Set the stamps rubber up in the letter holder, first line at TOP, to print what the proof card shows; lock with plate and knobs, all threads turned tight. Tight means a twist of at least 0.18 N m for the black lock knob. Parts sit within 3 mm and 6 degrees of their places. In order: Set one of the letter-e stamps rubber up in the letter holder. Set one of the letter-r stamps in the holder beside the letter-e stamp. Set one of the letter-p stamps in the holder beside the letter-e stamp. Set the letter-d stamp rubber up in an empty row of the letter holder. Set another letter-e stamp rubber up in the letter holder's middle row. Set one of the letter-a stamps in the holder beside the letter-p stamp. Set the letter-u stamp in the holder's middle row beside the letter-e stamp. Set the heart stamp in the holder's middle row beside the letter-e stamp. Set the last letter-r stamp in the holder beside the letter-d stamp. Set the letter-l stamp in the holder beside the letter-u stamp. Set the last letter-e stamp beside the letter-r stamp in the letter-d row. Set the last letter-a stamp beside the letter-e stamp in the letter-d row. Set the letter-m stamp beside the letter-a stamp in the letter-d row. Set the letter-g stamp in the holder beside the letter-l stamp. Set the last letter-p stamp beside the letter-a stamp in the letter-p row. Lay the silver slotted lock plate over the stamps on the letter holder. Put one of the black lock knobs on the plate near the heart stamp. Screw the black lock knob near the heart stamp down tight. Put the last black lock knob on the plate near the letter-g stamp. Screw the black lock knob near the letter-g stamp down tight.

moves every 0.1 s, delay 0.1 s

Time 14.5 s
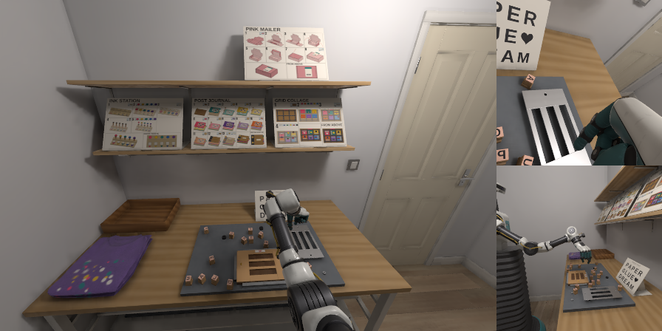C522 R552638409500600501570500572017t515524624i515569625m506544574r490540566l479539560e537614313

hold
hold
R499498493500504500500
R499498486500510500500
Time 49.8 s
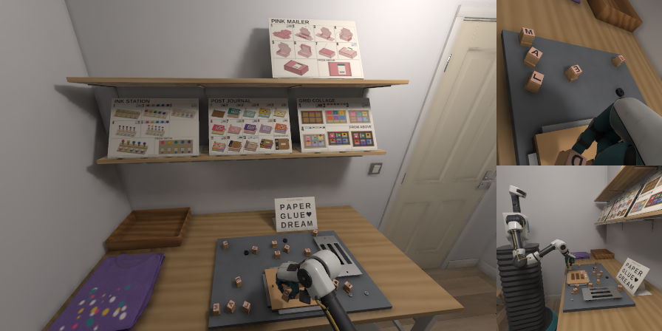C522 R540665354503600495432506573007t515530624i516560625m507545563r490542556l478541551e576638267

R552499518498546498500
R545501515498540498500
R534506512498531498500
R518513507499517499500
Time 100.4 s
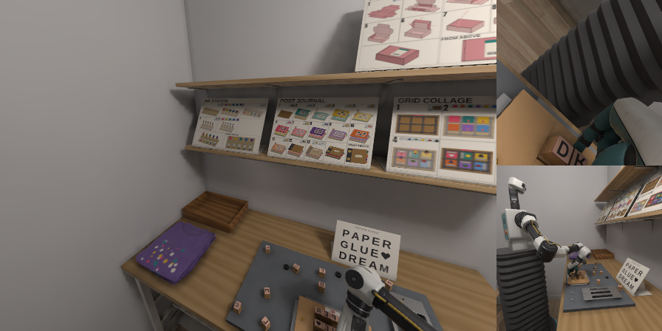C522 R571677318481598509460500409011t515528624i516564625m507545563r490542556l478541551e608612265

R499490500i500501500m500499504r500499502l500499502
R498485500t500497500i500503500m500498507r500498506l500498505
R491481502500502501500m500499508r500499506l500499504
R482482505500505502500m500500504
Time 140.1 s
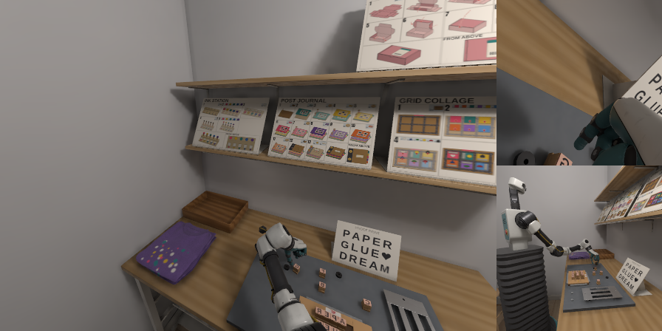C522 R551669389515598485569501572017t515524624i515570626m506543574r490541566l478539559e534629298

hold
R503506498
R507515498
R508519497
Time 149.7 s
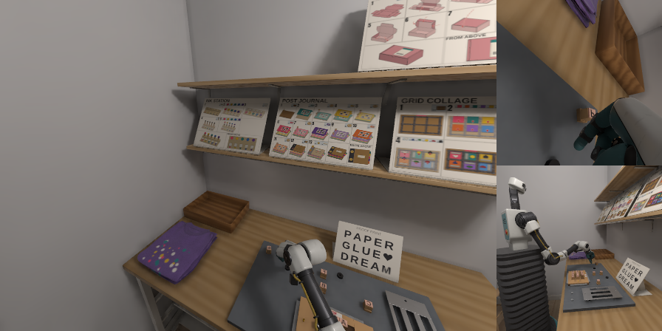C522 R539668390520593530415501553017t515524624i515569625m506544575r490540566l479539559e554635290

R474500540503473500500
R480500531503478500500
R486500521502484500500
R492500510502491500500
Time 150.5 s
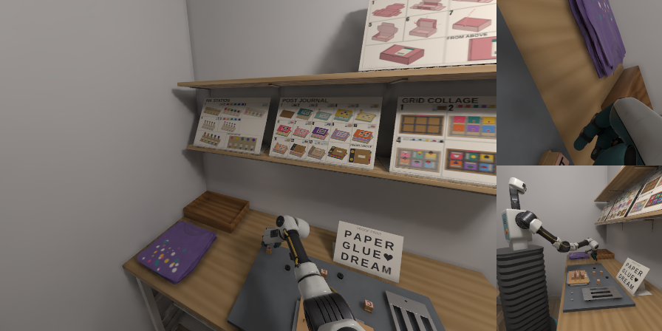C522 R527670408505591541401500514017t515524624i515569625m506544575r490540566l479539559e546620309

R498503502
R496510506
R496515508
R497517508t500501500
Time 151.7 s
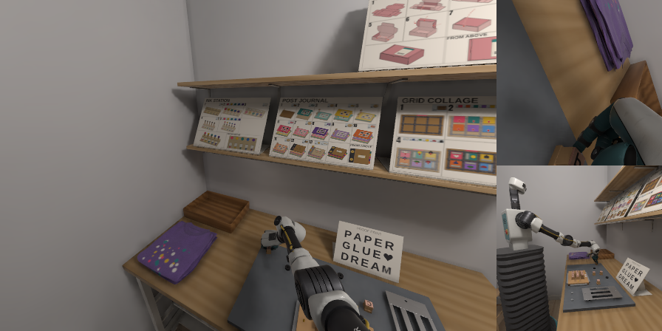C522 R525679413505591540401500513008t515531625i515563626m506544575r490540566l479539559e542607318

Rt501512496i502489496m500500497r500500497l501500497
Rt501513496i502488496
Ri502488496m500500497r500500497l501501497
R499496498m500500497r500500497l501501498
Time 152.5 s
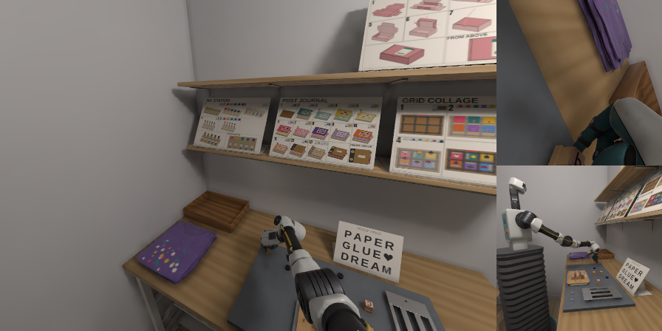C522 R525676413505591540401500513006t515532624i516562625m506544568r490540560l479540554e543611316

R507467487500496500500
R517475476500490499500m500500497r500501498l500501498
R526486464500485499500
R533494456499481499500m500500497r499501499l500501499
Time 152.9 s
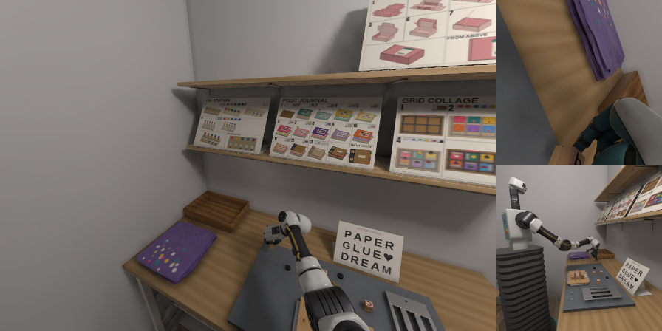C522 R531665406502591541400501503006t515532624i516562625m506544565r490541557l479541552e553621308

R536498452499478499500
R537499452500478499500
R536499451500478499500m500501499r500501499
R536499450500477499500
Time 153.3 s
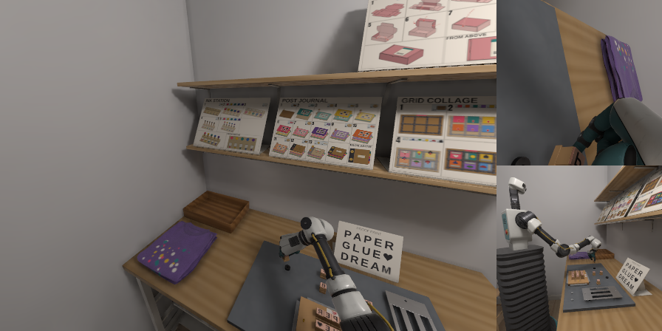C522 R546665386492591540404503473006t515532624i516562625m506544563r490542557l478542551e573624296

R536499451500478499500
R538498451500478499500
R537498452500478499500
R537499452500478499500
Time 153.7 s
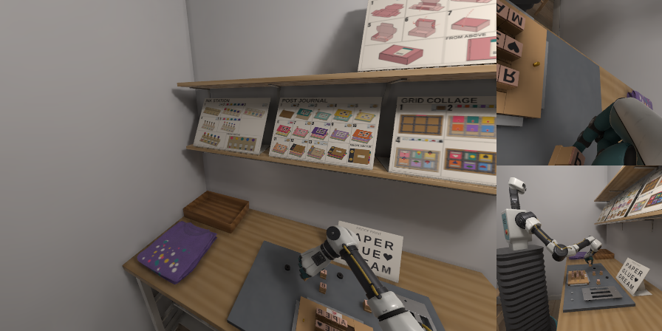C522 R561665366481591537418506443007t515532624i516562625m506545562r490542556l478542551e594619284

R537499451500478499500
R537498452500478500500
R536498454500478500500
R532499459501481500500
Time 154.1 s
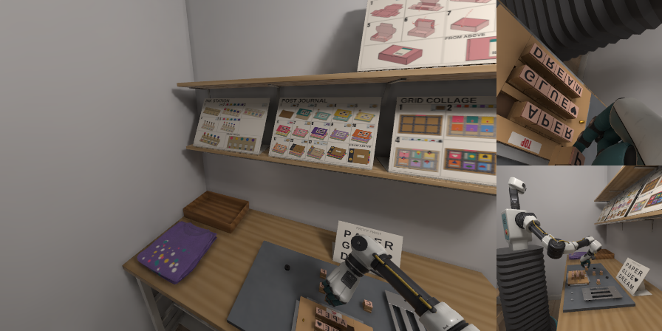C522 R576665345472591530441508420007t515532624i516562625m506545562r490542556l478542551e611603274

R525502467501485500500
R515509480500491500500t502512497
R506514491499496500500
R502514497
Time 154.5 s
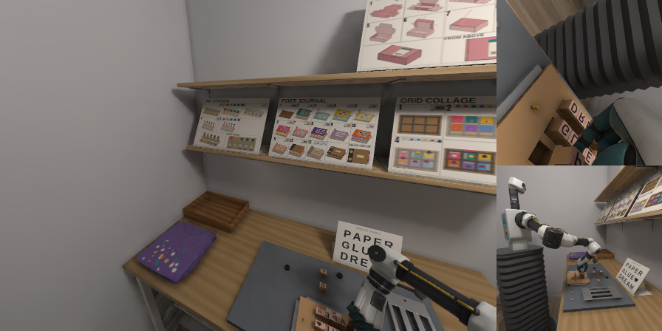C522 R585668333466591525457509410007t515532624i516562625m506545562r490542556l478542551e616596271

R500510500500499499500
R499505500
hold
hold
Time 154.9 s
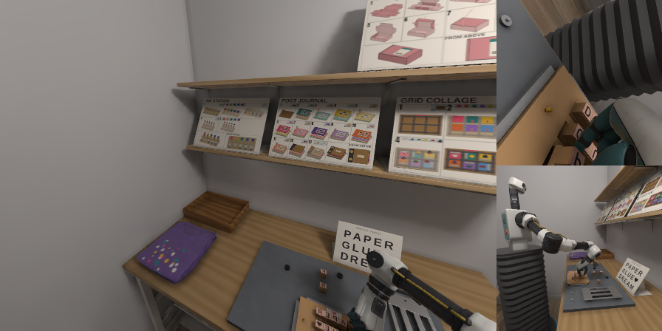C522 R586672333466591524458509410007t516532624i516562625m506545562r490542556l478542551e614600270

hold
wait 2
R499498499
hold
hold
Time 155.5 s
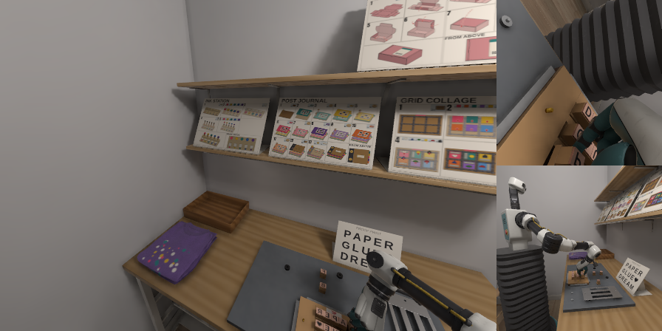C522 R586672333467591524458509410007t516532624i516562625m506545562r490542556l478542551e614599270

R499498499
R499499500
R497501501
R496503501
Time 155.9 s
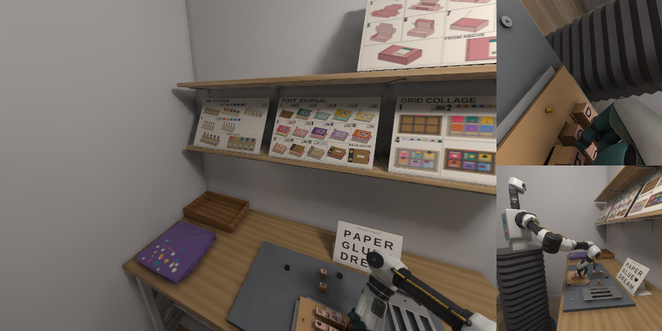C522 R586673333467591524458509410007t516532624i516562625m506545562r490542556l478542551e614600270

R497503499
R498503497
R499503498499500500500
R500502501497500502500
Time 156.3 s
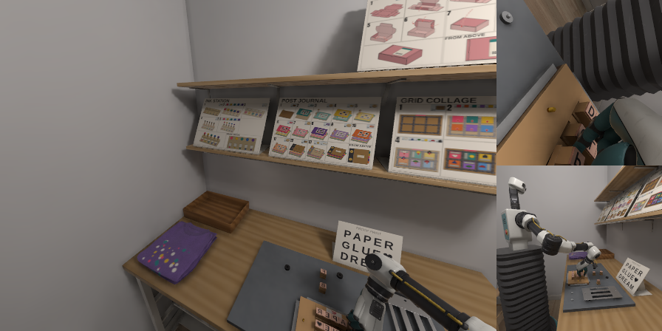C522 R585674332466591524458508410007t515532624i516562625m506545562r490542556l478542551e613603270

R500502502495500503500
R500504502494500502500
R499504502495500501500
hold
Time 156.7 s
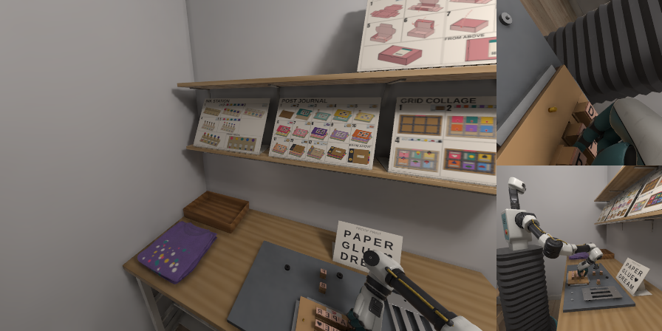C522 R586676333463591517458500409007t515532624i516561625m506545562r490542556l478542551e608609273

hold
R499500499500500500500
hold
hold
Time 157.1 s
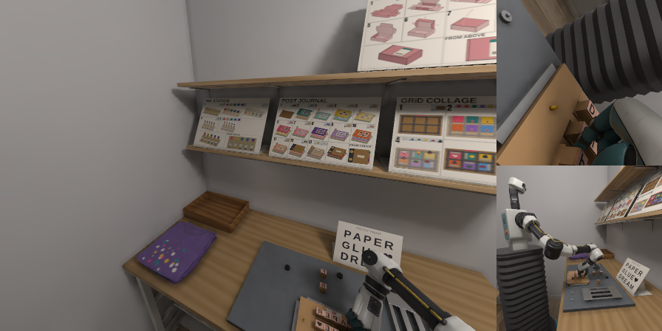C522 R585676333463591517458499409007t515532624i516561625m506545562r490542556l478542551e607610273

R501492498505501497500
R500486498509500496500
R499488498507500497500
R498494498
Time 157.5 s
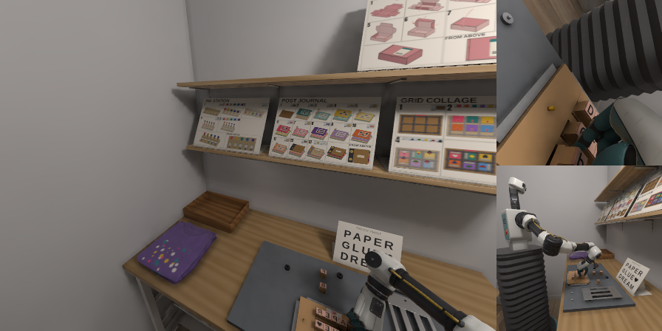C522 R586673333467591525458509410007t515532624i516561625m506545562r490542556l478542551e613601270

R498497499500500500500
hold
hold
R499499500t503513496i501489497
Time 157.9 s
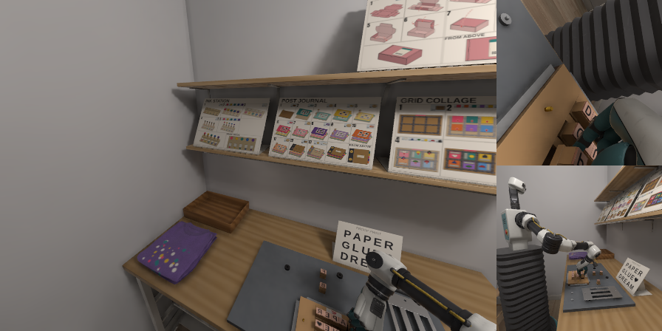C522 R585672333467591525458509410007t515532624i516561625m506545562r490542556l478542551e614600270

R500501500499497501500
R500503500498494501500
R499504500497495501500
R498504499t500512496
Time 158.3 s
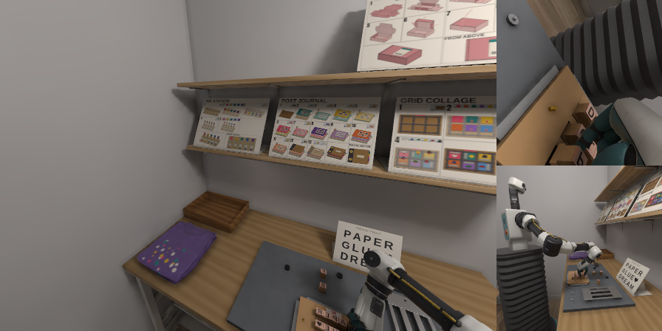C522 R586674333464591520463506407007t517532624i515562625m506545562r490542556l478542551e610606272

R498503497500499500500
R499502498499499500500
R500502501496500502500
R500503502494500503500
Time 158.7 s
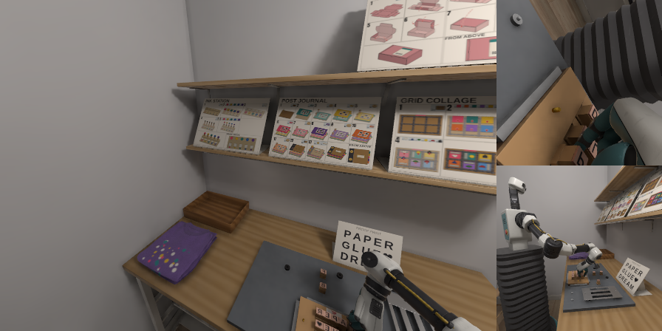C522 R586676333462591517464503407006t516532624i515562625m506545562r490542556l478542551e608609273

R499504502494500502500
R499504502496500501500
hold
hold
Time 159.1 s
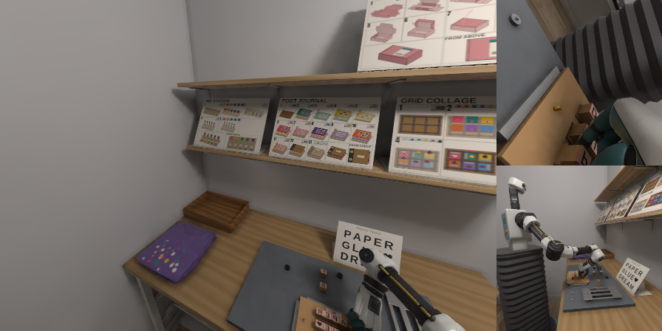C522 R586677333460591512464496407006t515533624i515563625m506545562r490542556l478542551e603613276

R499499499
R499499499501500499500
hold
hold
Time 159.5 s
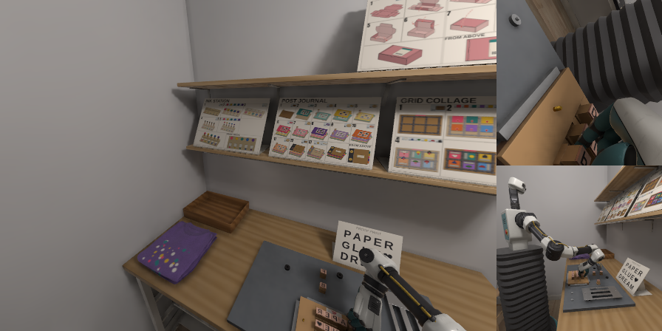C522 R586676333460591512464497407006t516533624i515563625m506545562r490542556l478542551e604613276

hold
Rt501511497i502487496
R499497499502501499500
R500492499507501497500
R500489499508501496500
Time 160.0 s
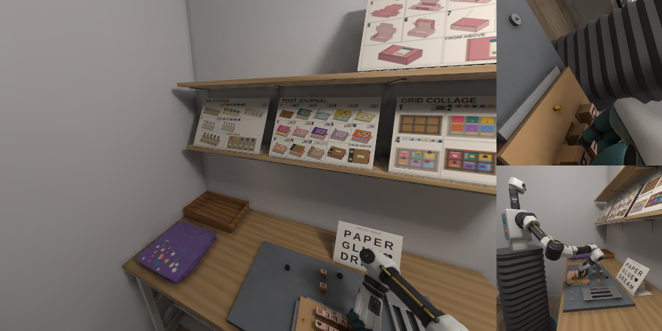C522 R586675333462591517463502407007t515532624i515562625m506545562r490542556l478542551e607610273

R499491499
R498496499501500499500
hold
hold
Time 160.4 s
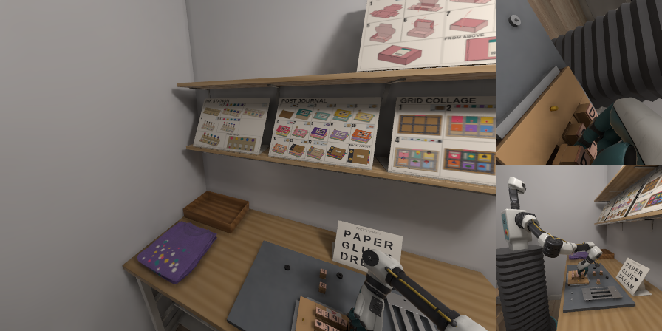C522 R586674333465591520463507407007t515532624i515562625m506545562r490542556l478542551e610606272

R500499501499498501500
R500501502496492502500
R499503502494488502500
R497504500495491501500
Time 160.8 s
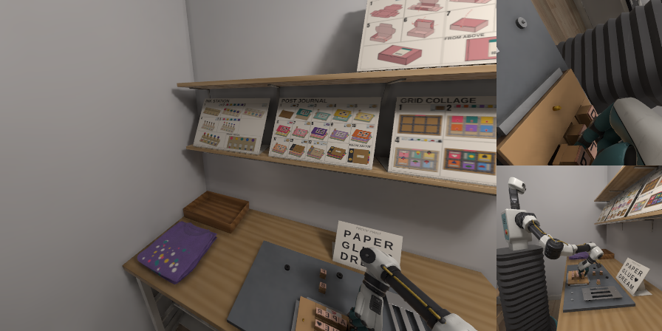C522 R586675334461591512472501404007t515532624i515562625m506545562r490542556l478542551e604613276

R496504498
R497503497499499499500
R499501497
R500499498500500500500
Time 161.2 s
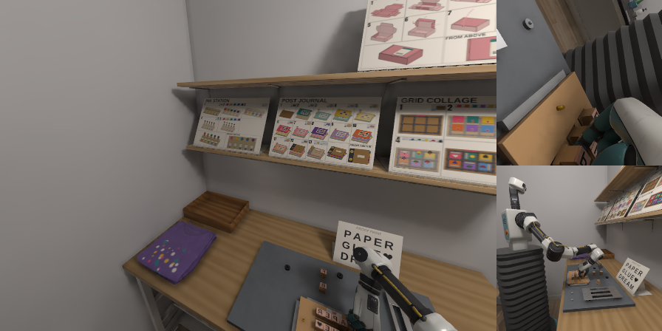C522 R585676333460591509476499403007t515532624i515562625m506545562r490542556l478542551e601615277

hold
hold
R500495500
R501492501
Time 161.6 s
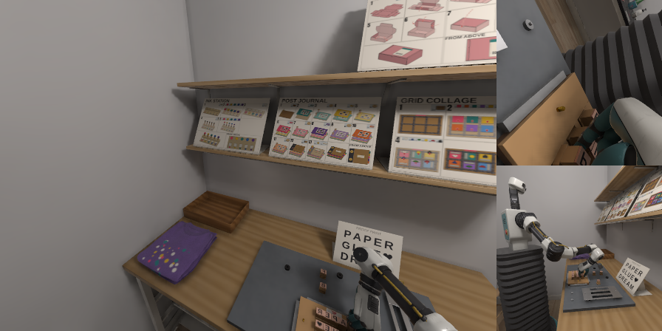C522 R586676333460591509476499403007t515532624i515562625m506545562r490542556l478542551e602615277

R501493501t500512497
hold
hold
hold
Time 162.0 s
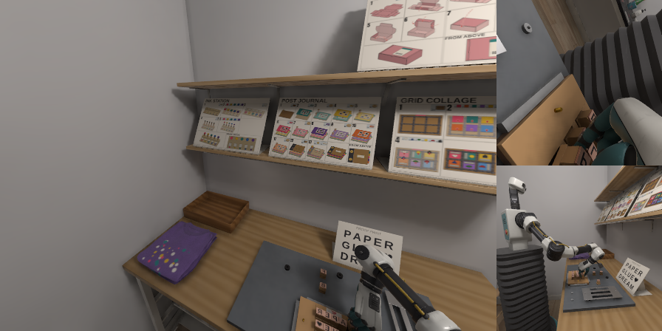C522 R586675333460591509476499403007t515532624i515562625m506545562r490542556l478542551e602614277

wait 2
R498499500
R497501501500501499500
R497502500
R497503498
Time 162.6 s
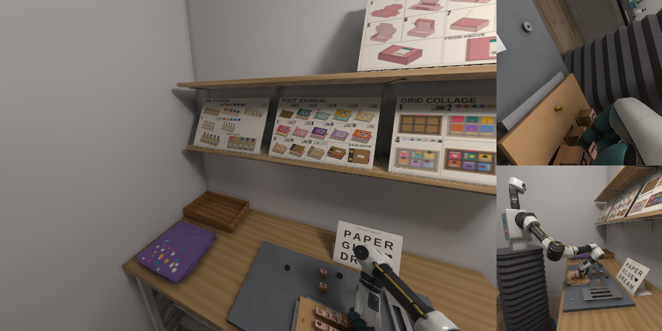C522 R585675333461592509475499403007t515532624i515562625m506545562r490542556l478542551e601615277

R498503497
hold
hold
hold
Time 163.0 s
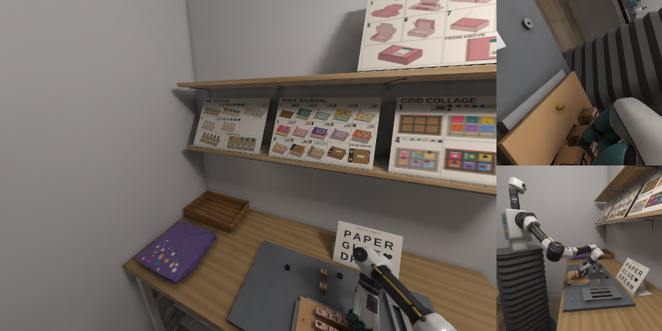C522 R585676333461592509475499403007t514532624i515562625m506545562r490542556l478542551e601615277

R501496499
R502492500
hold
R500496500
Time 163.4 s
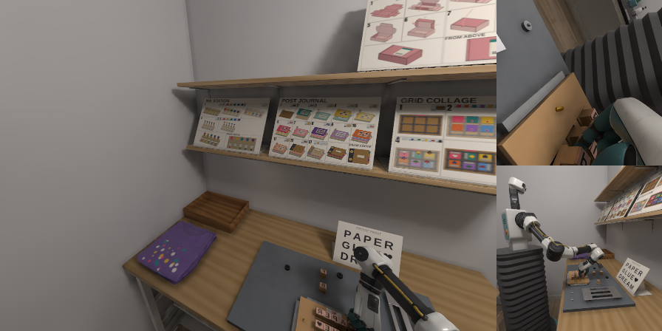C522 R586675333461592509475499403007t514532624i515562625m506545562r490542556l478542551e602614277

hold
hold
R499499500498505501500
R499499500496510502500
R499499500495512502500
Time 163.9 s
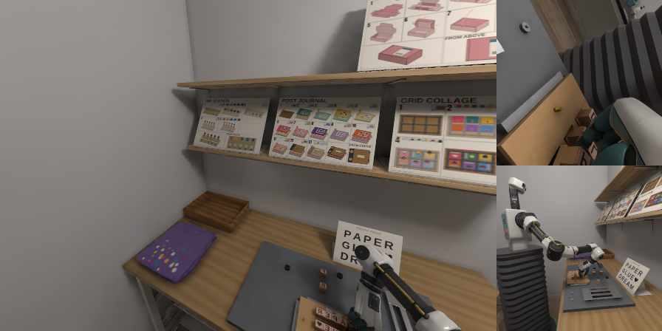C522 R586675333461591509470496405007t514532624i515562625m506545562r490542556l478542551e602614277

R500499500496511502500
R499499500498507501500
R499499499
hold
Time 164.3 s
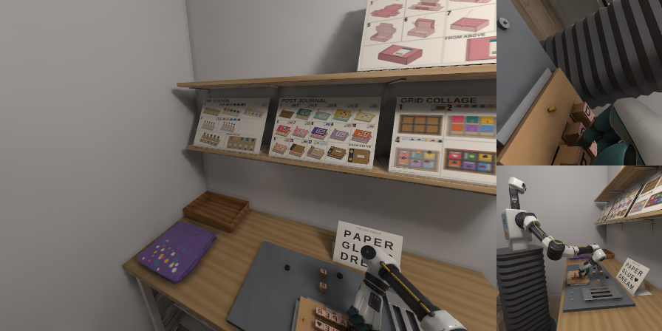C522 R586675334460591510458491410007t514532624i515562625m506545562r490542556l478542551e603613277

hold
hold
R498500500
R498501500
R498502500
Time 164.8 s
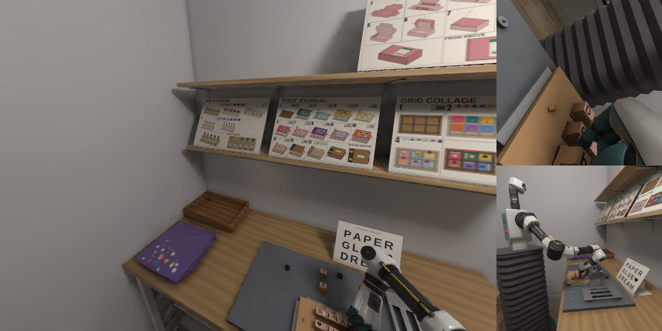C522 R586676334460591510458491410007t514532624i515562625m506545562r490542556l478542551e603613277

R499502500
R499502500
R499503499t503512496
R499504499
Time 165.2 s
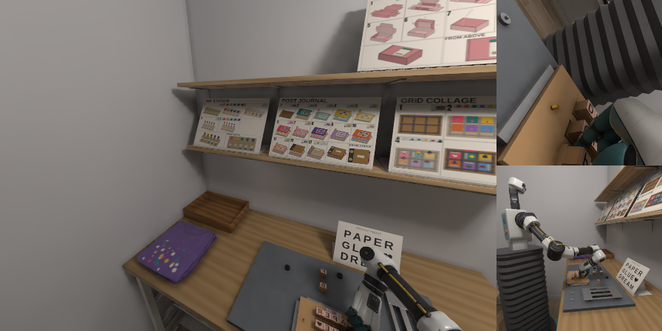C522 R586677334460591510458491410006t513532624i515562625m506545562r490542556l478542551e602614278

R500503499501500499500
R499498499500500500500
R500498499
R500499500
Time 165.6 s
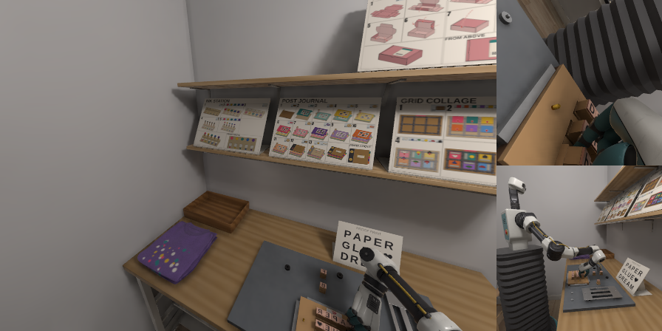C522 R586677334459591510458491409006t514533624i515562625m506545562r490542556l478542551e602614278

hold
hold
hold
hold
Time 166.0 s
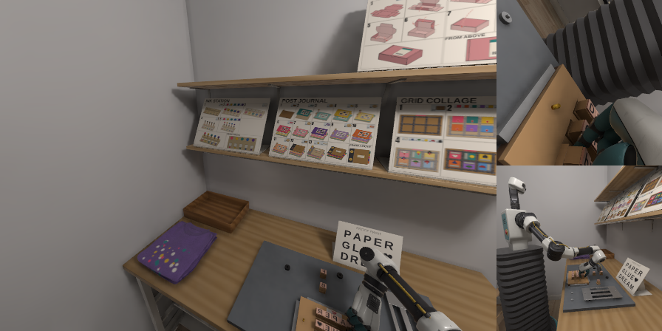C522 R586677334459591510458491409006t514533624i515563625m506545562r490542556l478542551e602614278

R500499499501500501500t504511497
R500498499502500503500
R500498499503500505500
R500499499503500506500
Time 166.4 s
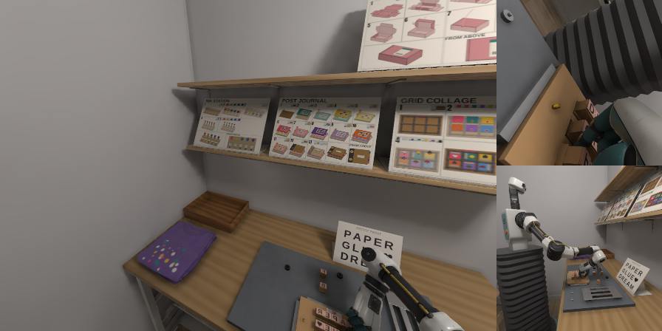C522 R586677334456589512459492409006t514532624i515562625m506545562r490542556l478542551e603613277

R500500499502500506500
R501501499502500505500
R501502499502500505500
R501503499503500505500
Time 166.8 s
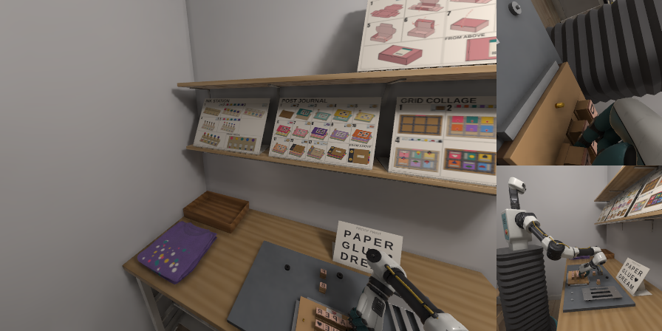C522 R586677334448584515460491409006t514533624i515562625m506545562r490542556l478542551e603613277

R501503499502500504500
R499498500500500500500
R499498500
R499499500
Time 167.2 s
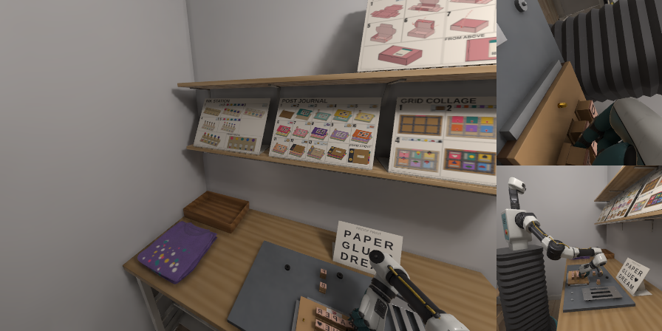C522 R586677334447583516460492409006t514533624i515563625m506545562r490542556l478542551e603613277

hold
hold
hold
R500496499500501501500
R500493499
